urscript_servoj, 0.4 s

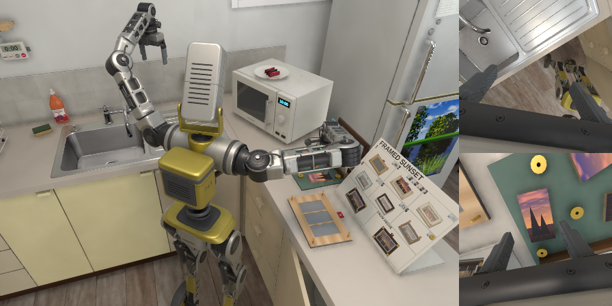R joints 110 62 -124 92 -81 74 -99, 458 -372 88, 0 0 -100, 81 58 0, 70. L joints -5 144 13 61 139 -115 -8, 340 442 500, 0 0 -100, 0 -100 0, 110. Torso joints 478. Base. Camera -713 -527 1007, 70 39 -60, 48 -88 -1
servoj([1.9203, 1.0763, -2.1633, 1.6052, -1.4136, 1.2889, -1.7355]) # right
rq_move(93) # right
servoj([-0.0843, 2.5113, 0.2245, 1.0726, 2.4285, -2.0118, -0.1369]) # left
rq_move(0) # left
set_torso([0.478])
set_base([0.000, 0.000, 0.0000])

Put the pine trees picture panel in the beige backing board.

servoj([1.8830, 1.0661, -2.1663, 1.5917, -1.4235, 1.2532, -1.7451]) # right
